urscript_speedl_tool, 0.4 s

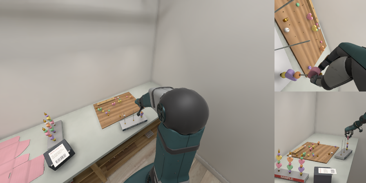R 38 556 563, 33 90 29, -62 -2 78, 2, tips 16 35 124, 16 59 126, 7 45 66. Base. Camera 717, 0 57 82, 100 0 0

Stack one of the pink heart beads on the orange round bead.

speedl(in_tool([0.021, -0.002, 0.040, -0.10, -0.29, -0.27]), a=5)
rq_move(255)
set_thumb([-0.004, 0.002, 0.000])
set_index([0.000, 0.000, 0.000])
set_middle([0.000, 0.000, 0.000])
set_base([0.000, 0.000, 0.000])
